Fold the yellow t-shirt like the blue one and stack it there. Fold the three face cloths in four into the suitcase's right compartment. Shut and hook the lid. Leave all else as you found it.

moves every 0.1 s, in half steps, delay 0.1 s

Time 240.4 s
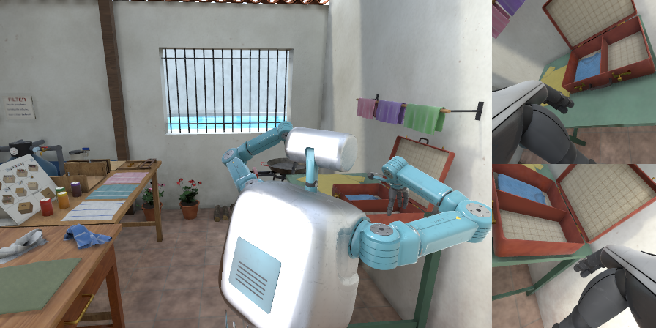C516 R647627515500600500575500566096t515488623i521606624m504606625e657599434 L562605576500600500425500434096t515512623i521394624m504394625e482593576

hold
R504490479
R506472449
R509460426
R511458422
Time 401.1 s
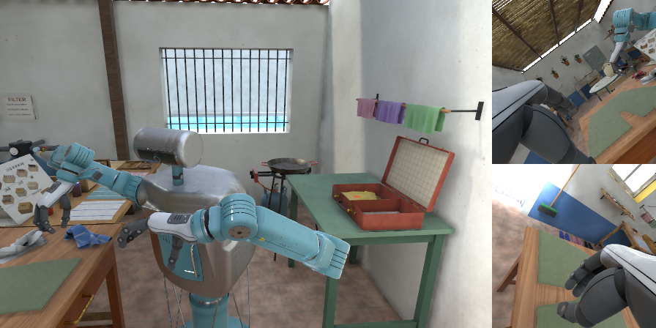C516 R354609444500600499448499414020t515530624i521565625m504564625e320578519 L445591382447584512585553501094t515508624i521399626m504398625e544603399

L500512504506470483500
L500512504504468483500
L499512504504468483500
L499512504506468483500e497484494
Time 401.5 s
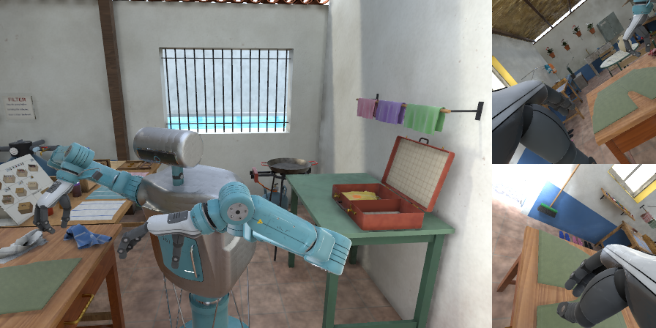C516 R354609444500600499448499414020t515530624i521565625m504564625e320578519 L446594382456590504588542522094t515508624i521399626m504398625e545602400

L499512504506470483500
L500512504506470483500
L498512502506470481500
L498512502506468481500
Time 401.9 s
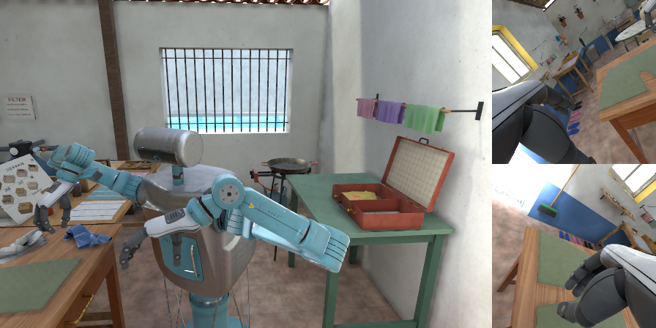C516 R354609444500600500448499414020t515530624i521565625m504564625e320578519 L446597383467595500585529543094t515508624i521399626m504398625e544599399

L499512504506468483500
L499512504506470483500
L498512502506470483500
L498512502506468483500
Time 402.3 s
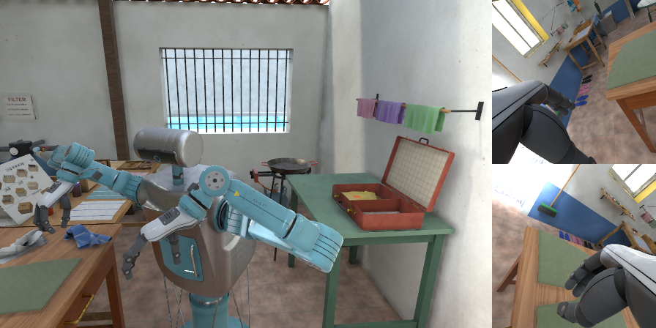C516 R354609444500600500448499414020t515530624i521565625m504564625e320578519 L446600383480598498576517563094t515508624i521399626m504398625e538595395

L498512502506468481500
L499512504504470481500
L498514502504470481500e464472484
L500512502504472483500
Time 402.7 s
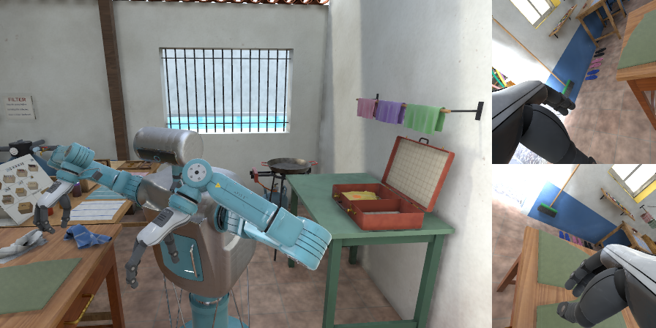C516 R354609444500600500448499414020t515530624i521565625m504564625e320578519 L447602384494600498561505579094t515508624i521399626m504398625e529590390

L500506500503482490500
hold
hold
hold
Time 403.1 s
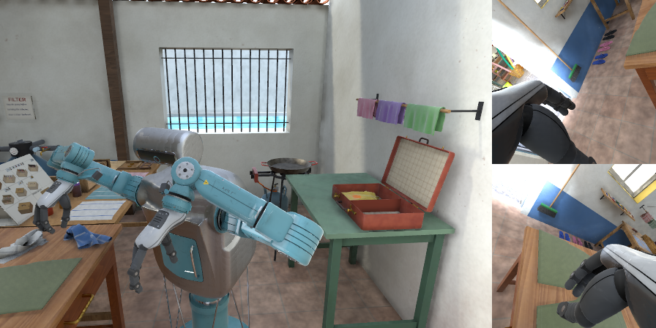C516 R354609444500600499448499414020t515530624i521565625m504564625e320578519 L447604384500600499552500585094t515508624i521399626m504398625e524587389

B499500500
B492498495
L500500502 B480494486
L501498506500500500500 B466490477
B454487469
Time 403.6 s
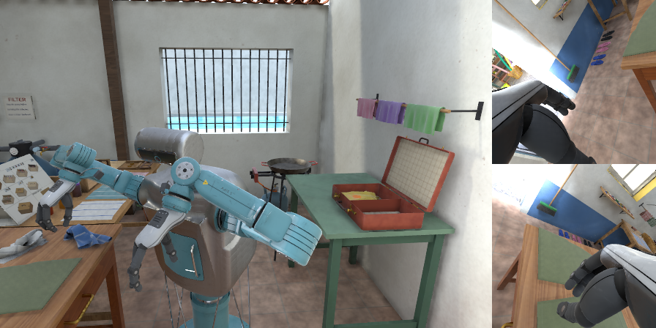C516 R354609449500600500447500415020t515530624i521565625m504564625e321578526 L446604387500600500554500584094t515508624i521399626m504398625e523587391

B447485464
B444485463
B446485464
B452487467
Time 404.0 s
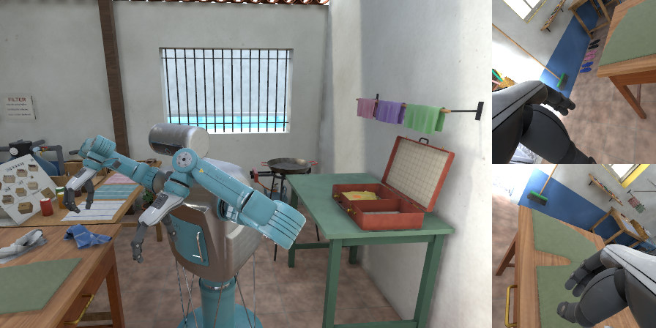C516 R355609483500600499438499421020t515530624i521565625m504564625e330578562 L440604412500600500562500578094t515508624i521399626m504398625e517587407

B462490473
B474493482
B488496492
B497495494
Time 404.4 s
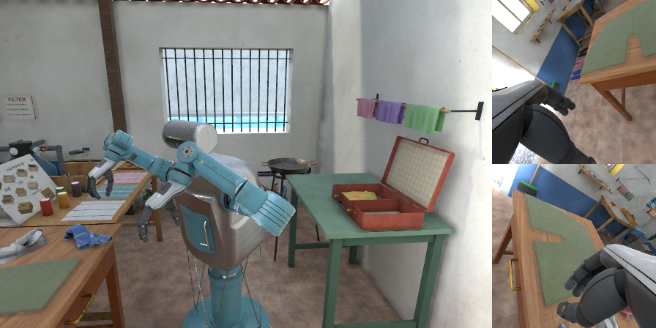C516 R358609509500600499432499427020t515530624i521565625m504564625e340578590 L437604432500600499569500573094t515508624i521399626m504398625e513587420

B498489487
B494479475
B489469463
B485460452
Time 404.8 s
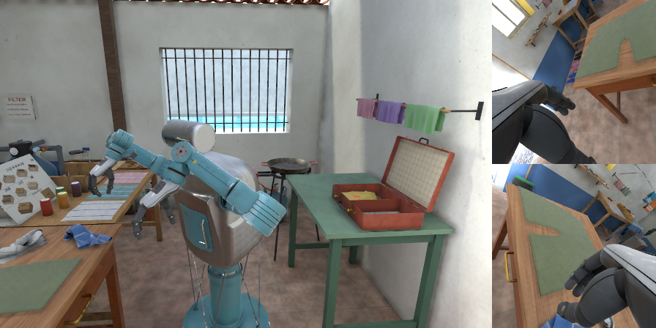C516 R354609518499600500429500430020t515530624i521565625m504564625e339578600 L429604437500600500572500570094t515508624i521399626m504398625e505587423

B481453444
B479448437
B477443431
B476440427
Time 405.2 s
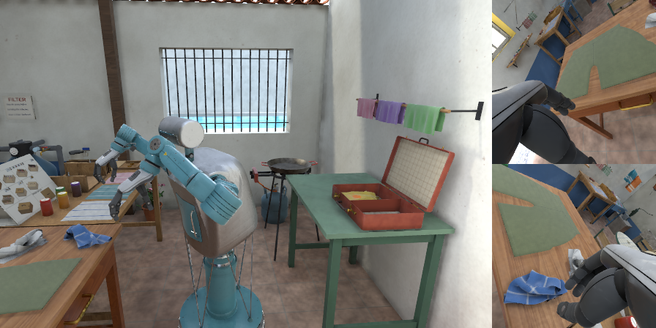C516 R341609558500600500418499443020t515530624i521565625m504564625e340578641 L402604465500600500582500557094t515508624i521399626m504398625e475587439

B475439425
B475439425
B476440426
B477443430
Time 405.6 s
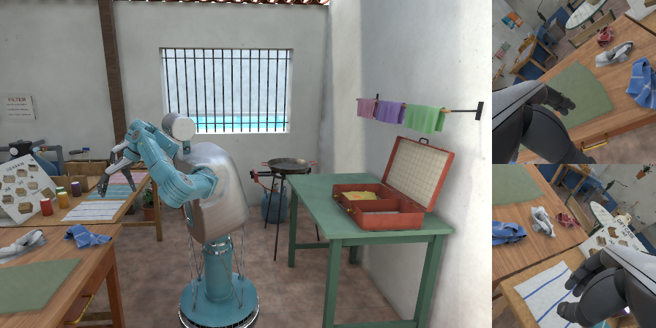C516 R335609615500600500407499463020t515530624i521565625m504564625e353578695 L373604511500600500593500537094t515508624i521399626m504398625e437587468

B479447435
B481452442
B484459451
B488468461
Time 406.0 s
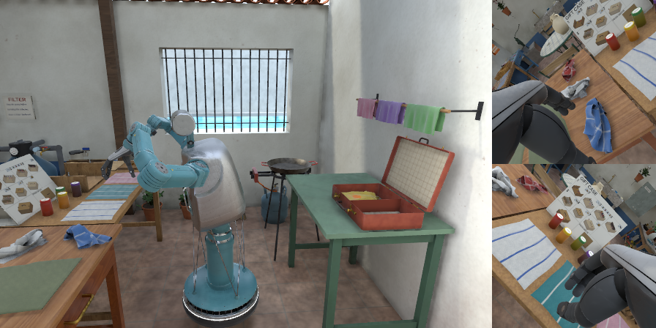C516 R340609665499600500402499482020t515530624i521565625m504564625e374578740 L356604556500600500599500517094t515508624i521399626m504398625e411587500

B492477471
B495486482
hold
hold
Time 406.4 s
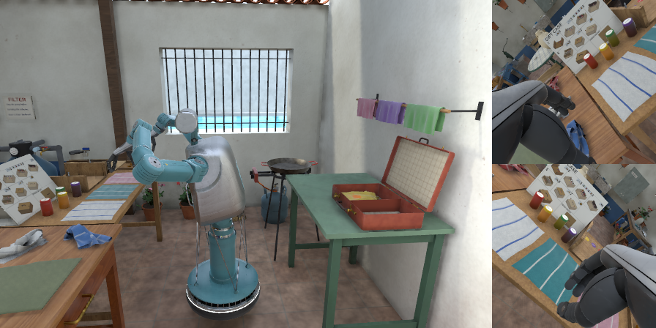C516 R346609687499600500400499492020t515530624i521565625m504564625e387578759 L352604577500600499600500508094t515508624i521399626m504398625e401587517

hold
hold
hold
hold
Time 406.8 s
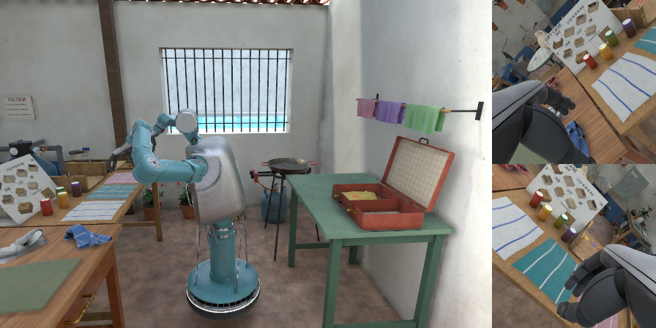C516 R346609687499600500400499492020t515530624i521565625m504564625e386578759 L352604577500600500600500508094t515508624i521399626m504398625e401587517

hold
B500499500
B503492501
B509480503
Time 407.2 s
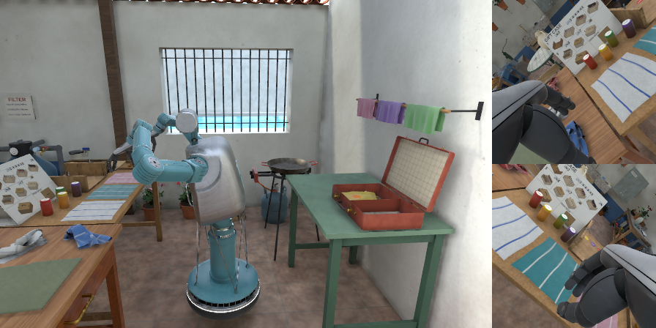C516 R346609687499600500400499492020t515530624i521565625m504564625e386578759 L352604577500600500600500508094t515508624i521399626m504398625e401587517

B514466505
B518455506
B521449507
B523446508
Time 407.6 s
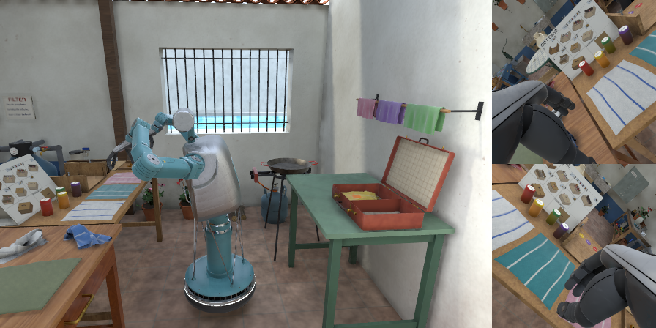C516 R337609701499600500401499490020t515530624i521565625m504564625e378578771 L345604591500600500600500509094t515508624i521399626m504398625e396587529

B522446508
B520450507
B517458506
B513469504
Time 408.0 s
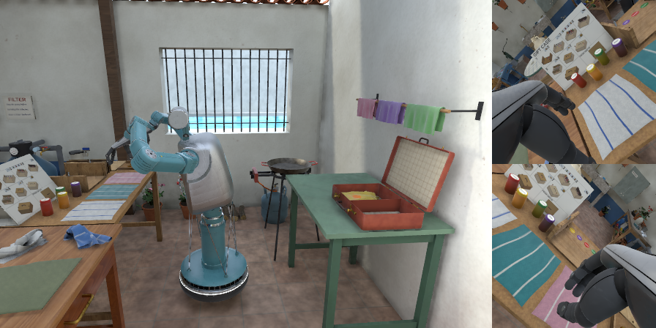C516 R324609721499600500401499488020t515530624i521565625m504564625e364578792 L335604611500600500599500512094t515508624i521399626m504398625e387587550

B508481502
hold
hold
hold
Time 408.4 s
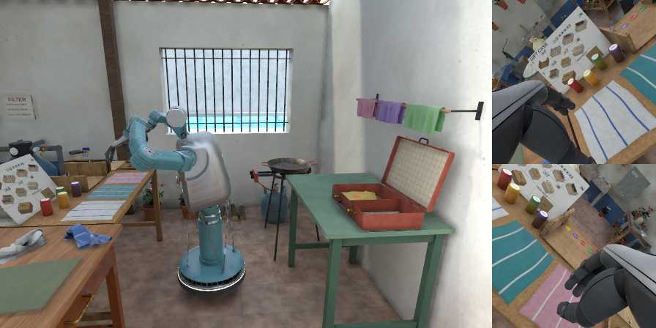C516 R320609726500600500401499487020t515530624i521565625m504564625e358578800 L331604617500600500599500512094t515508624i521399626m504398625e383587559

hold
hold
hold
hold
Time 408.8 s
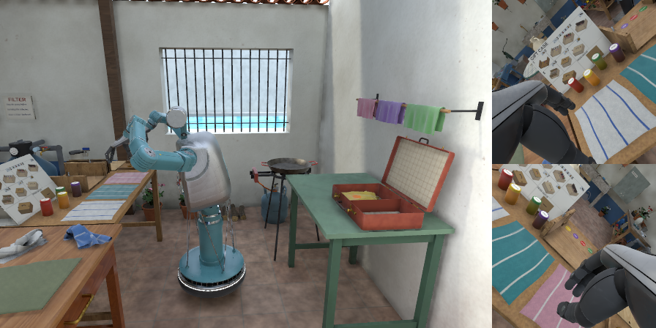C516 R321609726499600500401499487020t515530624i521565625m504564625e358578800 L331604616500600500599500512094t515508624i521399626m504398625e383587558

R493530491t500495500i500504500m500504500 L487532522t500496500i500501500m500504500
R483560480500502500500t500493500i500506500m500506500 L475566545500502500500t500491500i500506500m500509500
R479576476 L469584556t500489500i500508499m500512500
R481574476500502500500 L468582554t500490500i500507499m500512500
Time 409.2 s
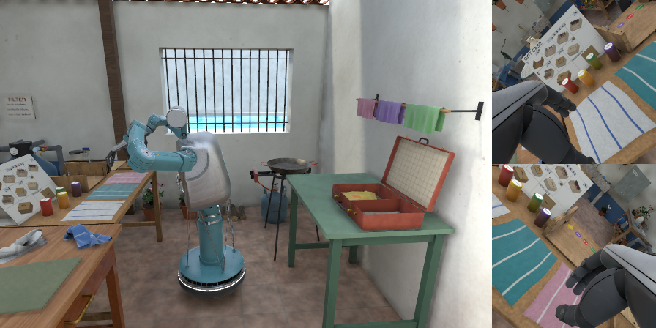C516 R318617723500600500401500488029t515525624i521569625m504569625e356579799 L328613622500600499599500511081t515501625i521404627m504405625e379588560

R483572476 L470580554500502500500t500489500i500507499m500512500
R481572476500502500500e471514479 L471580556t500489500i500511500m500512500
R481574476 L470580554t500490500i500511500m500512500
R481572476498502500500 L470580554502502502500t500490500i500511500m500511500e452528536
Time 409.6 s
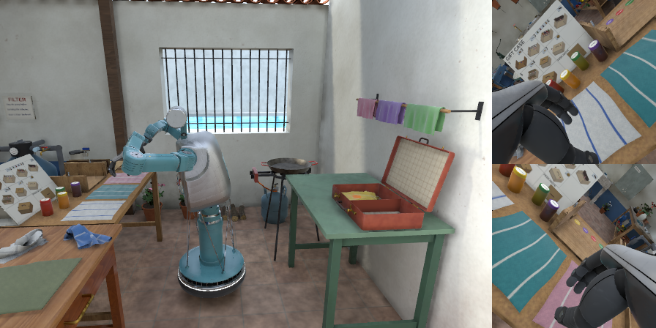C516 R314633718500600500401500489032t515523624i521571625m504570625e349583795 L322630634500600499599500511054t515488625i521416626m504421625e368593566

R481574476498502500500 L470580554t500491500i500511500m500505500e453530540
R481572476500502500500 L470580554500502500500t500500499i500502500
R481572476500502500500 L468578554500502500500t501491498i500507499m500505499
R481572476 L469578556t500497500i500503500m500501500
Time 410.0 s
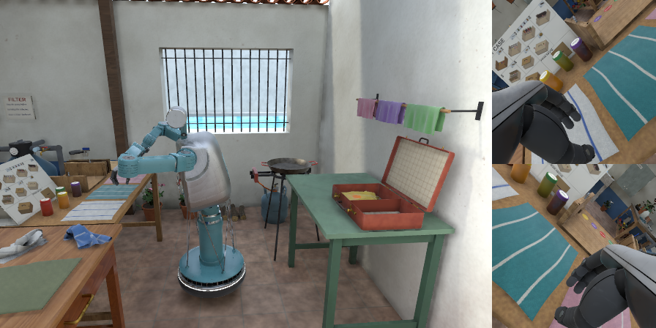C516 R310648713500600500400500491032t515523624i521571625m504570625e342589789 L316647645501600499600499509038t515480624i521426626m504428625e358600575

R481574476500502502500e470534467 L470580554502502502500t500492499i500507499m500503499
R481568478e474532469 L472574550t499502500i501500500m500499500
R488542485498502500500e486520482 L484548530500502502500t499502500i500499500
L496516513
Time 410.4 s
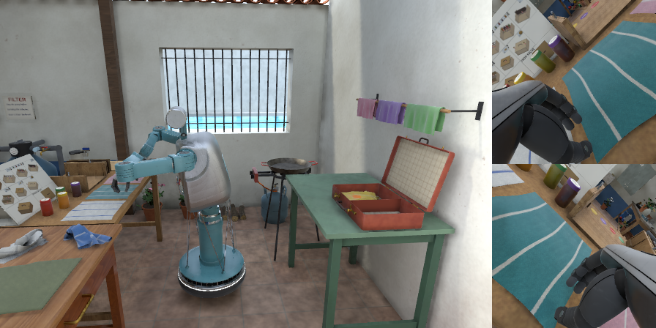C516 R306663709500600501400500492032t515523624i521571625m504570625e335596783 L310663656501600500600499508030t515475624i521431625m504430625e349610585

L500500502t500501501
hold
hold
hold
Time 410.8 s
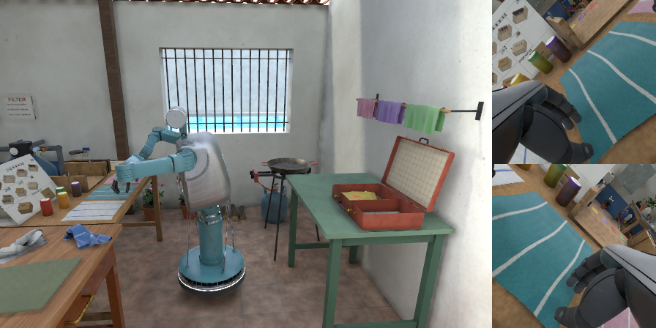C516 R306663708500600500400500492032t515523624i521571625m504570625e335597782 L310663657500600500600500508032t515477625i521430625m504430625e349611587

L500498498
hold
hold
hold
R502512502 L500512502
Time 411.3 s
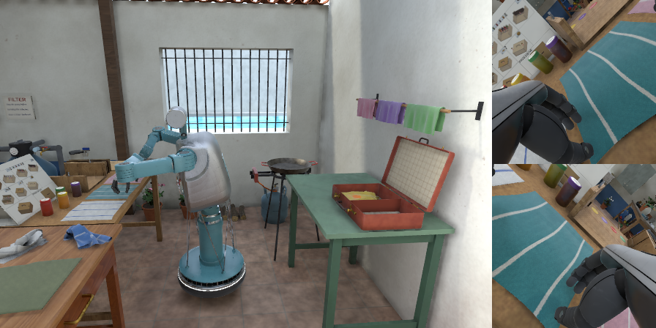C516 R306663708500600500400500492032t515523624i521571625m504570625e335597782 L310663657500600500600500508032t515477625i521430625m504430625e349611587

R504524501 L500524502
R504532501502500500500 L499530504500500498500
R504528501 L499528504e499508504
R502518502 L500518502
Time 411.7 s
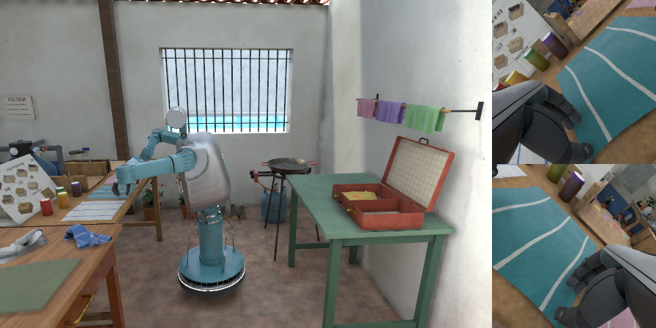C516 R307668709500600501400500492032t515523624i521571625m504570625e334600782 L310668658501600500600499508032t515477625i521430625m504430625e349613587

hold
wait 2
L500500500
R500502500 L500502500
R500506500 L500504500
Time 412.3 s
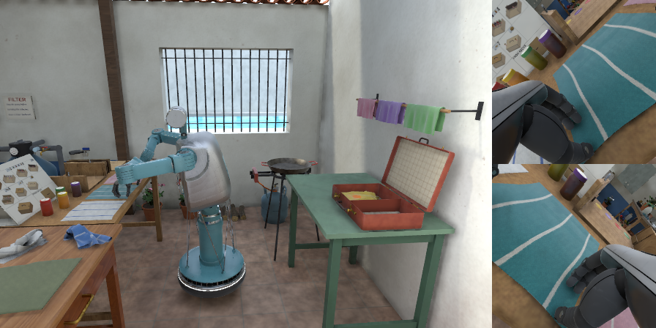C516 R307670709500600501400500492032t515523624i521571625m504570625e334601781 L310669658500600500600500508032t515477625i521430625m504430625e349614588

R500508500 L500504500
R500506500 L500504500
R500506500
R500506500 L500504500
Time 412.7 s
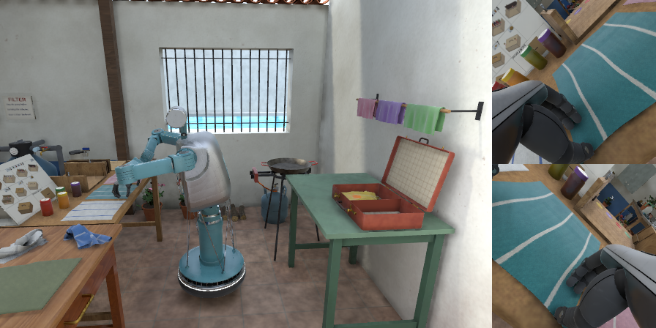C516 R307671709500600501400500492032t515523624i521571625m504570625e334602781 L310670658500600500600500508032t515477625i521430625m504430625e349614588

R500508500
hold
hold
R502508500t500502500i500499500m500498500 L500502500t500496499i500502500m500502500
R504506501t500505500i500496500m500495500 L502502502t500494499i500504500m500504500
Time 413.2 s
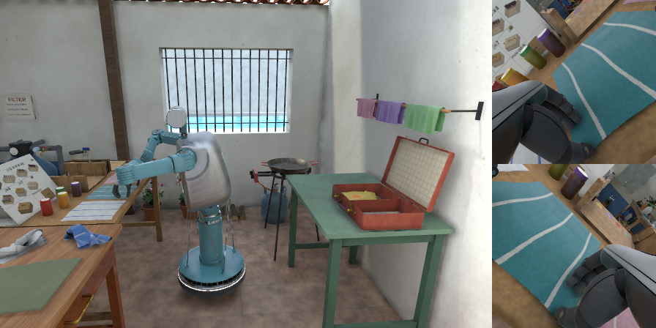C516 R307671709500600500400500492032t515523624i521570625m504570625e334602781 L310671658500600500600500508032t515477625i521430625m504430625e349614588

R506506501 L504500501t500495500i500504500m500504500
R508506501m500495500 L506502501i500505500m500504500
R508506501t500505500i500495500m500495500 L506502499t500497500i500505500m500504500
R506506501i500495500m500495500 L506502499t500496500i500505500m500504500
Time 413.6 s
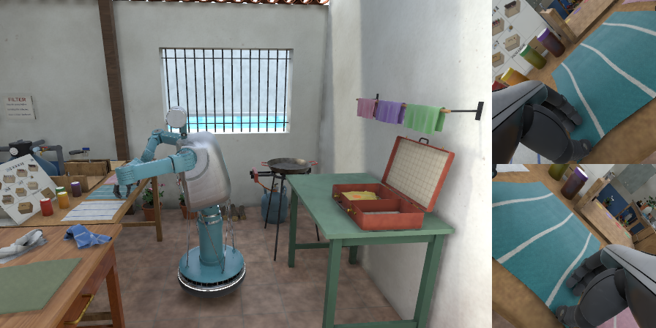C516 R307671709500600500400500492026t515526624i521569625m504565625e334602781 L311671658500600500600500508023t515472624i521433625m504434625e349615588

R508506501t501504500i500494500m500495500 L506504501i500506499m500504500
R510508501t501505500i500493499m500495500 L506504501t500497500i500507499m500504500
R510508503t500504500i500491499m500495500 L508504501t500496500m500504500
R512508503t500504500i500490499m500495500 L508504501i500506500m500504500
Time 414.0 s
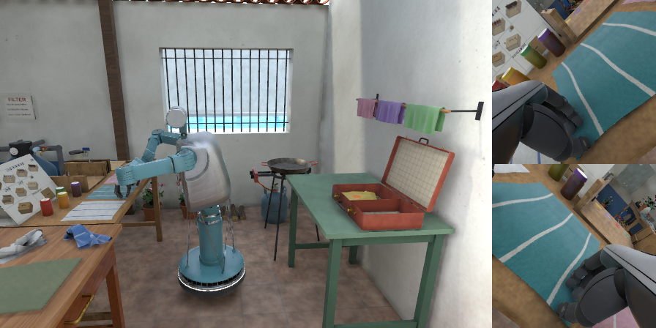C516 R308671709499600500400499493018t515530624i521569627m504559625e334602781 L311671658500600500600500508015t515468624i521437626m504439625e349615588

R512508503t500504500i500491499m500495500 L508504501t500497500i500505500m500504500
R510508501t500504500i500490499m500495500 L508506501t500497500i500506499m500505500
R510508501t500504500i500488498 L508506501t500496500i500508499m500505500
R510508501t500504500i500487498 L506506501500502498500t500496500i500509499m500505500
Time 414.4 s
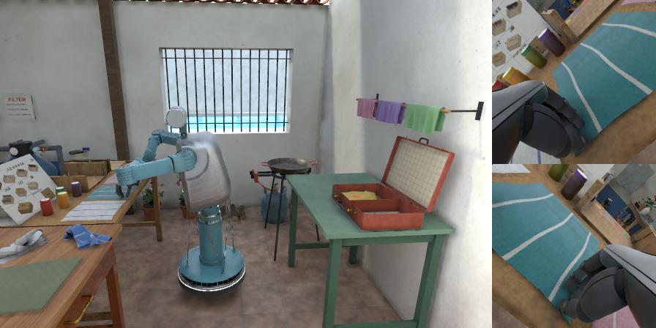C516 R309671709499600500400499493009t515535624i521566627m504552625e334602782 L313671658500600500600500508007t516464624i521439627m504444625e349615587

Rt500504500i500488498 Lt500496500i500509499
Rt500504500i499490499 Lt499496500i500509498
Rt500504500 Lt500497499i499509497m500502499
Rt501509497i499488496m500497499 L504506500t501487495i498515495m501505498
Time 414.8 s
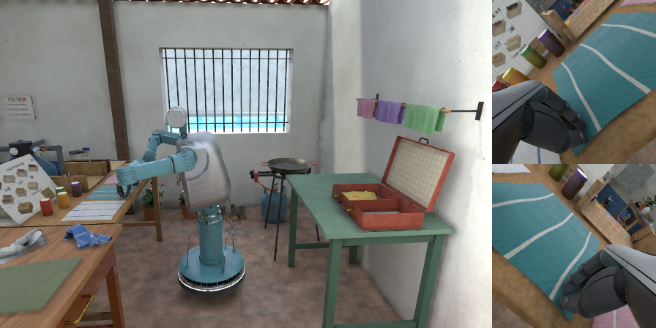C516 R310671709499600500400499493000t515540624i522558627m504551625e334602782 L313671658499600500600501507000t515459624i522444627m504449625e349615587

Rt501517493i498482493m500494497 Lt503478490i498520492m501508496
Rt502520491i498484492m501493496
R502504502t503521491i499484493 Lt502487495i500512495m500504498
Rt504522490i501483492m501494497 Lt501496498i500506497m500501500
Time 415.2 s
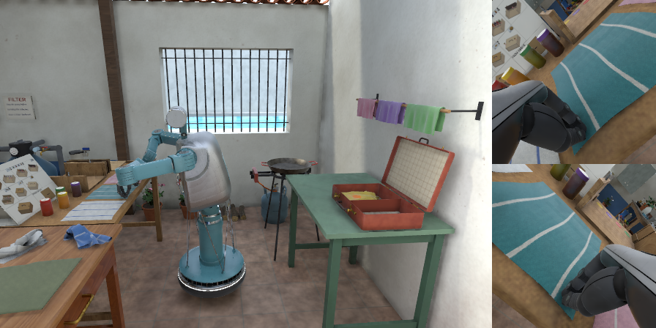C516 R310671709500600500400500492000t514543624i518551626m504548624e334602781 L313671658500600500600500507000t515455623i520448626m505452624e349615587

Rt504525488i503481491m500493496 Lt500501500i500503499m500499501
R500502500 L500502500
R492488499i499481491 L490488499t500500499i500503499
R480472498 L478472501
